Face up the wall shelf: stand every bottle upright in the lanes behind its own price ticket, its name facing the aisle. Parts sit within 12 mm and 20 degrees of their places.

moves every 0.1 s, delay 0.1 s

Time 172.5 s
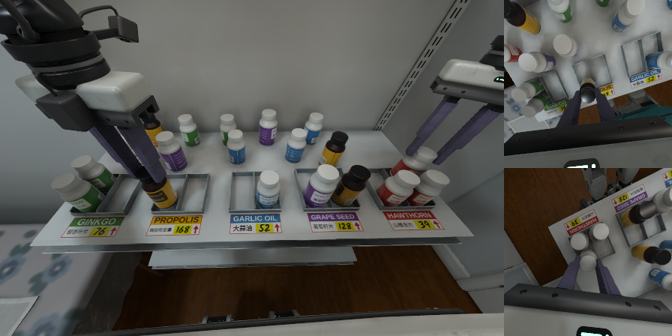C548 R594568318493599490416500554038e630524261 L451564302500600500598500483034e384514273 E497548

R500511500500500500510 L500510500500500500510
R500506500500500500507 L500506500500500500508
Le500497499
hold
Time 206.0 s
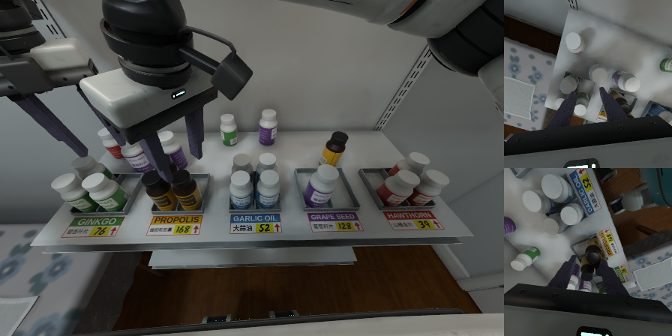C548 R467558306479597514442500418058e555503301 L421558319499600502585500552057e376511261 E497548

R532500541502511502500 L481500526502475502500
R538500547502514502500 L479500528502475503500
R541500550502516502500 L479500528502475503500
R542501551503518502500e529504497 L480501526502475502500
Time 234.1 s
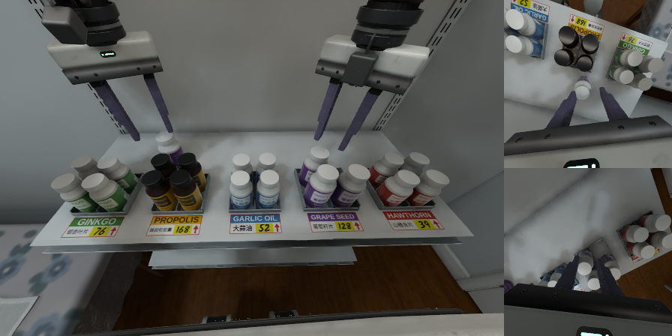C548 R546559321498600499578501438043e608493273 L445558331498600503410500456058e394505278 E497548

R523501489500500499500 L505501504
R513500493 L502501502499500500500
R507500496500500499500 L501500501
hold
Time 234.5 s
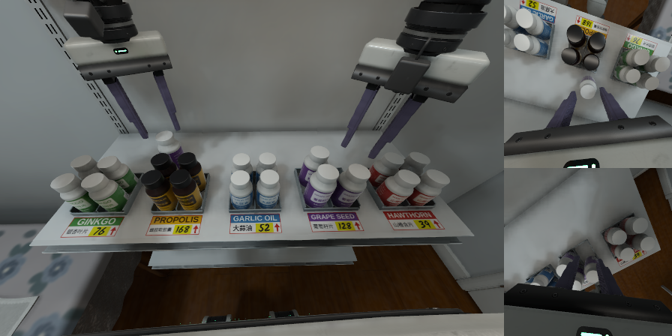C548 R555559317499600500578501438043e613495269 L447558332500600500411500455058e395505279 E497548

hold
L500500500
hold
L500502500
L500508500500500499500
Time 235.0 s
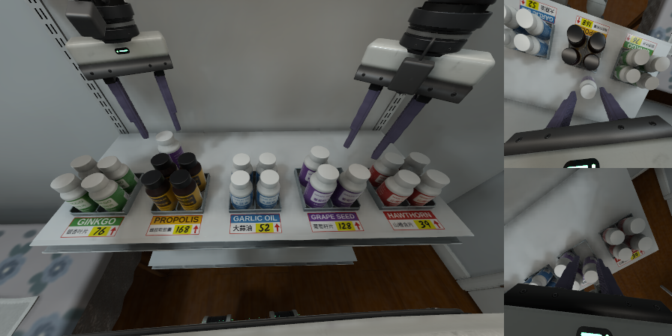C548 R555559316500600500578500438043e614495269 L447559332500600500411500455058e396505279 E497548

L499515500
L499516500
L500513500
L501507500
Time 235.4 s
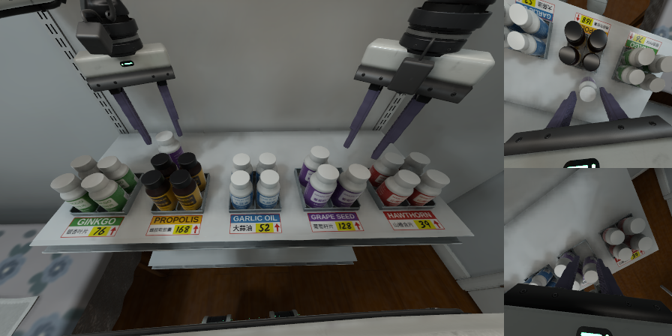C548 R555559316500600500578500438043e614495269 L447564332500600500411500455058e394508280 E497548

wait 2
L500500500500500500460
L500500500500500500460
L500500500500500500460
hold
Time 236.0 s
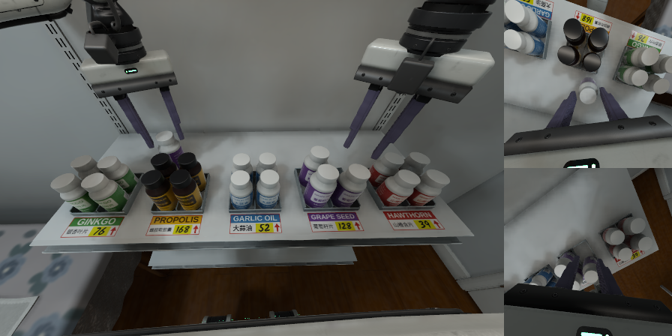C548 R555559316500600500578500438043e613495269 L447565332500600500411500455058e394508280 E497548

hold
L500499500500500500460
L500498500500500500490
L500493500500500500490
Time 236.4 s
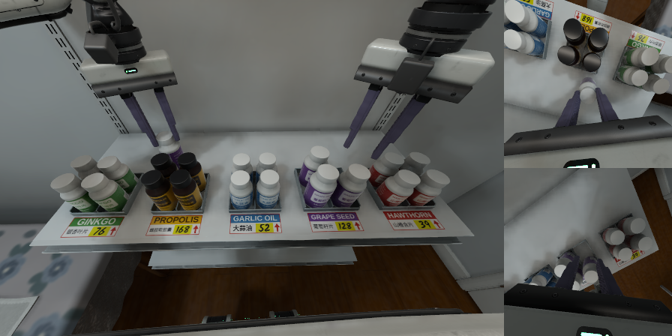C548 R555559316500600500578500438043e614495269 L447565332500600500411500455037e394508280 E497548

L500487500500500500490
L500483500
L500483500
L500489500
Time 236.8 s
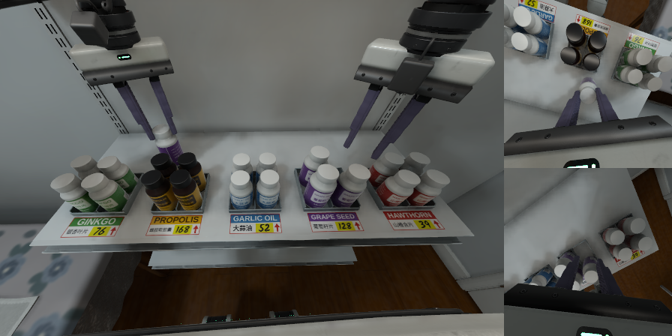C548 R555559316500600500578500438043e613495269 L447560332500600500411500455037e395506279 E497548

hold
L500499500
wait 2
L502500500
L506500501
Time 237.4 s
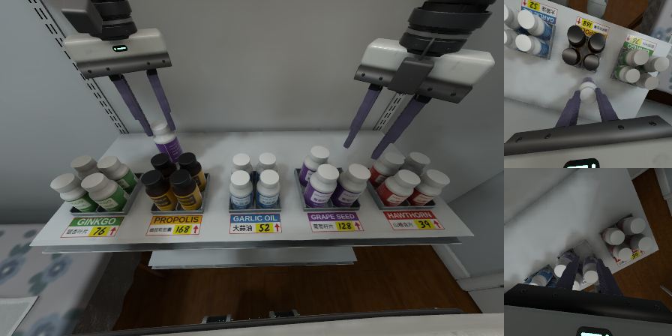C548 R555559316500600500578500438043e614495269 L447558332500600500411500455037e396505279 E497548

L515500501e510494505
L524500502
L536499503
L545500503
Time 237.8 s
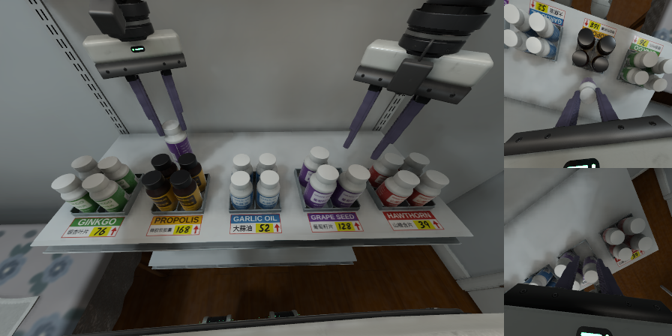C548 R555559316500600500578500438043e614495269 L455558333500600500411500455037e400504282 E497548

L546500503
L543500503
L534501503
L524502502
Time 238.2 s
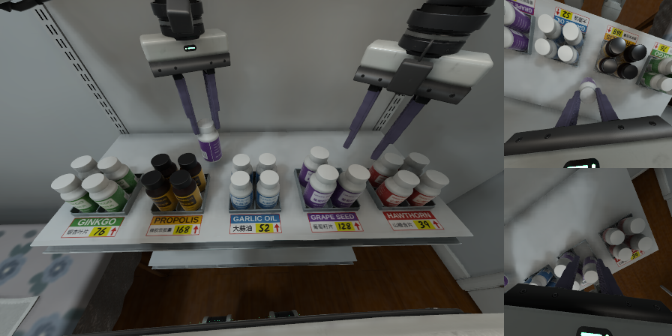C548 R555559316500600500578500438043e613495269 L476558334500600500410500455037e417502289 E497548

R500500500 L514503501
L507506500
L503510501
L501514501
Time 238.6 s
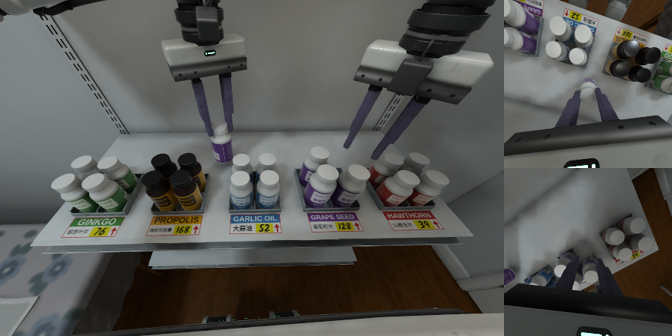C548 R555559316500600500578500438043e614495269 L480560335500600500411500455037e420502291 E497548

L500513500
L499510500500500500510
L499505500500500500508
hold
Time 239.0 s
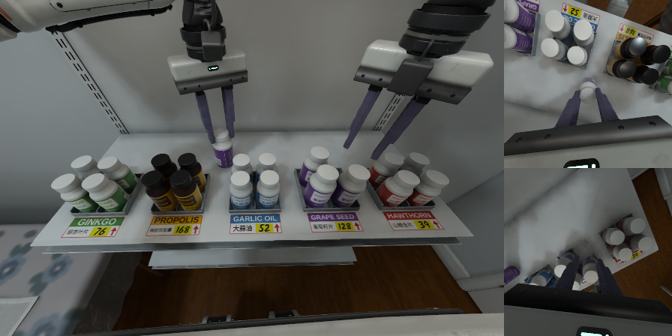C548 R555559316500600500578500438043e614495269 L480566335500600500410500455037e419505291 E497548

hold
hold
hold
hold
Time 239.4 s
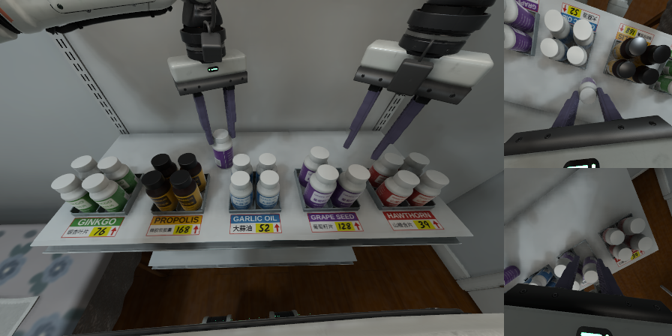C548 R555559316500600500578500438043e614495269 L480566335500600500410500455045e419505291 E497548

hold
R498500501500500500515 L501494500
R494500502500499500500 L500488500
R485500503500497500500 L500485500
R475500506500494500500 L498486500
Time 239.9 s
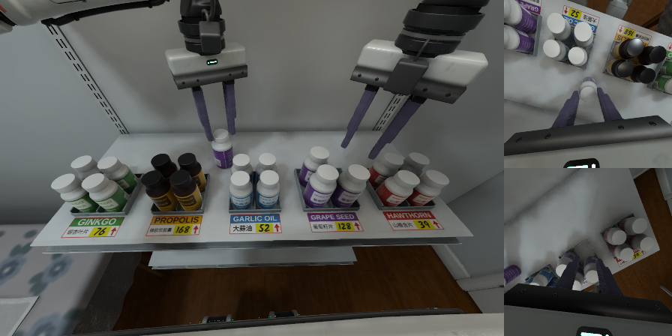C548 R552559317500600500580500439043e611494271 L480561335500600500411500455045e420503291 E497548

R462500510500490500500 L493491499
R452500512500486500500e462488525 L486497499
R444500514500482500500e454489527 L474500497
R439499515501479500500e450495529 L463500496
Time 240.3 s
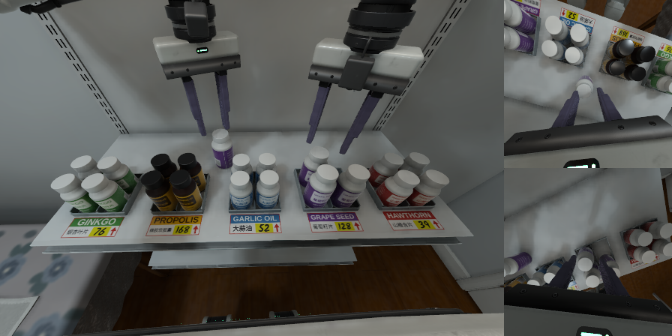C548 R532559322500600499590499457058e595490282 L474559334500600500410500455045e415503289 E497548

R437500515501477501500e447500528 L451500495
R438500516500477501500e445504524 L443500494
R439500516500477501500e443507520 L440500493
R440500515501478501500 L440500493
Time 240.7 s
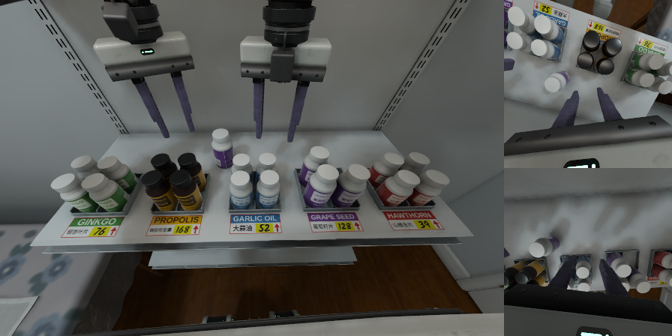C548 R508559328501600499599499486058e577490291 L454559332501600500411501455045e401504283 E497548

R446500513501481501500 L446500494e468505476
R454500512501484500500 L454500495
R465500510501489500500 L465500496
R475500507501493501500 L474500498500500501500
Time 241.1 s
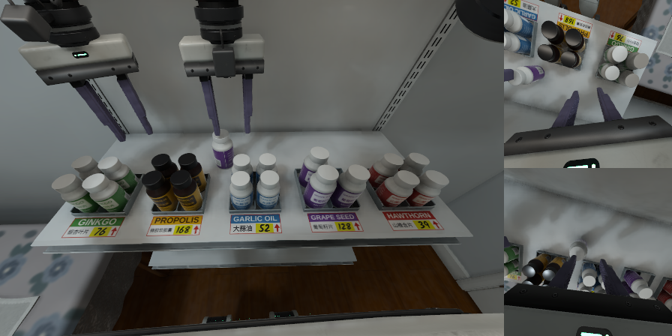C548 R486559333501600499599499514058e553496296 L431559329501600500410501455045e387507272 E497548

R486499505501496501500 L485500499
R494500503501498500500 L494499499
R498500501 L498500500
R499500500
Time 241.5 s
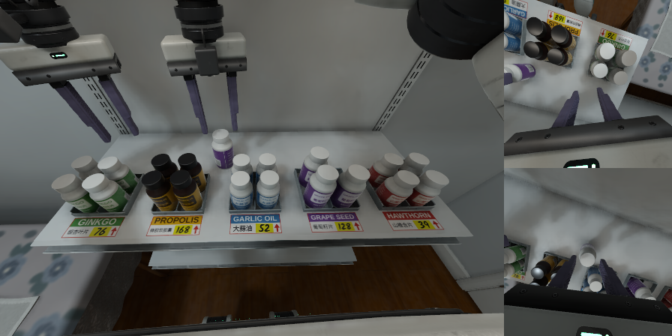C548 R480559335501600500598499519058e544499296 L425559329500600500410500456045e383509269 E497548

L500500500
hold
R500501500
R500508500
R500515500
R501516500500500501500
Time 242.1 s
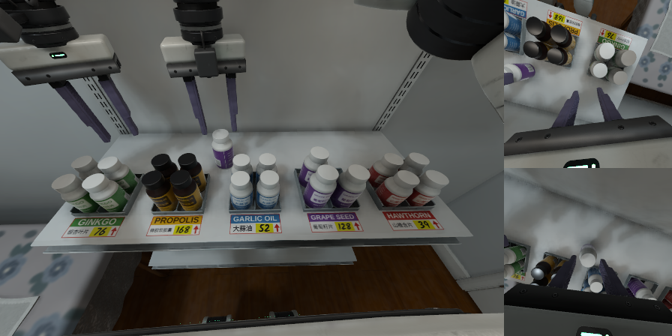C548 R480561335501600500598499519058e544500297 L425559329500600500410500455045e383509269 E497548

R501512500
R500506500
R499502500
hold
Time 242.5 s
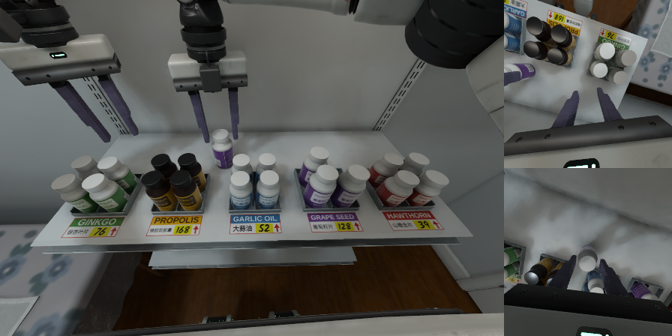C548 R480566335500600500598500519058e546501298 L425559329500600500410500455045e383509269 E497548

R500500500500500500460
R500500500499500500460e498498498
R500500500499500500460
hold
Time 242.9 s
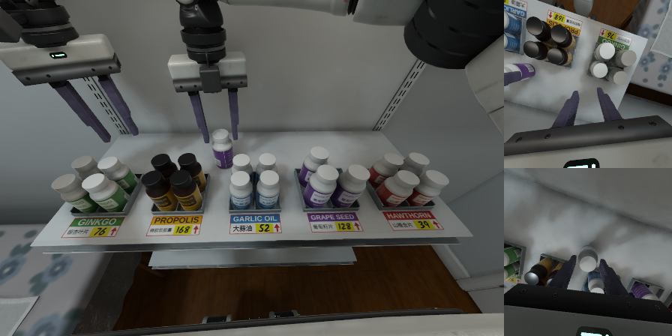C548 R480566335500600500598501519058e545501298 L425559329500600500410500455045e383509269 E497548

R500500500500500500461
hold
R500499500
R500493500
